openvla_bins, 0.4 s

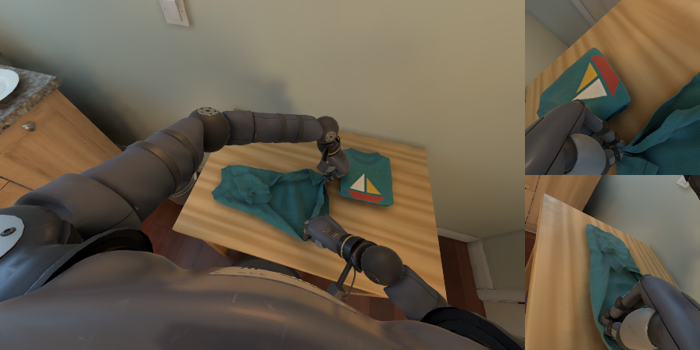R 137 183 588, -12 38 92, -62 -75 23, 0, tips 13 45 124, 22 50 126, 5 48 125, -13 46 122, -27 49 109. L 233 6 705, -17 44 88, -95 -30 -3, 0, tips 15 -43 124, 22 -52 126, 3 -46 124, -13 -47 122, -28 -49 109. Camera 1430, 0 -49 -87

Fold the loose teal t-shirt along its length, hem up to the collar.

131 127 120 103 154 140 0 128 128 128 128 128 128 128 128 128 128 128 128 128 128 128 128 128 128 128 128 128 0 128 128 128 128 128 128 128 128 128 128 128 128 128 128 128
